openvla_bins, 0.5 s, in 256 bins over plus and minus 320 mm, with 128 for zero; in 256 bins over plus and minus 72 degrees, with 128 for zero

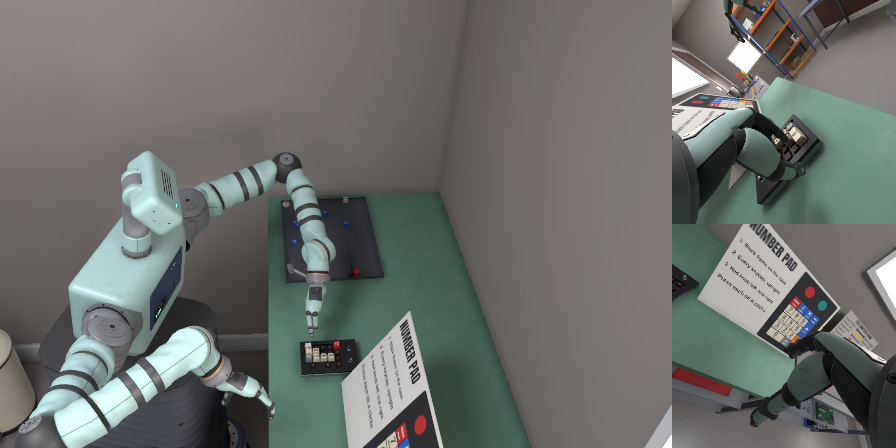R -182 375 1280, -3 77 64, 98 15 -14, 81, tips 13 -10 103, 18 89 104, 3 90 105. L -64 276 1663, -3 88 48, 0 -48 88, 22, tips 13 -15 105, 13 -63 105, 5 -37 62. Camera 1331, 3 -77 -63

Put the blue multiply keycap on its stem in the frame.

128 128 128 128 128 128 255 128 128 128 128 128 128 128 128 128 125 100 162 130 152 146 68 128 128 128 128 128 128 128 128 128
